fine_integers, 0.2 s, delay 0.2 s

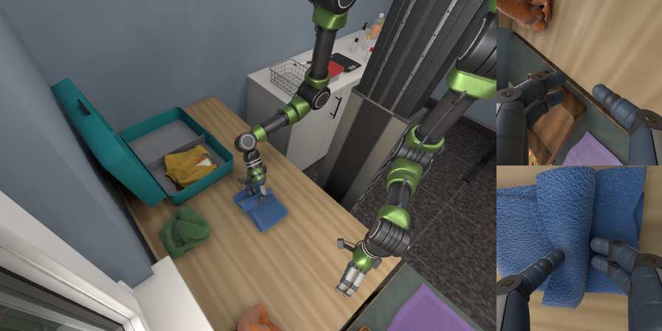R 390 -124 38, 8 18 -98, 0 -98 -18, 29, tips 0 -25 146, 12 21 146, -12 21 147. L 420 327 126, 58 13 -80, -75 -30 -59, 30, tips 0 24 145, 12 -23 147, -12 -23 146. Base. Camera 803 308 942, -41 -49 -77, -79 61 3
39035,-12397,3813,-29618,82,-1259,2922,0,-2534,14618,1151,2097,14632,-1152,2099,14673,42043,32658,12633,-21385,14932,-5805,2977,0,2371,14536,1151,-2313,14666,-1152,-2319,14632,0,0,0

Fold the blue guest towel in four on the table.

39045,-13854,3683,-29813,65,-1279,2508,0,-2144,14568,1152,2109,14627,-1152,2086,14679,42039,32672,12628,-21391,14932,-5812,2977,0,2388,14562,1152,-2310,14665,-1152,-2329,14626,2,2,-1
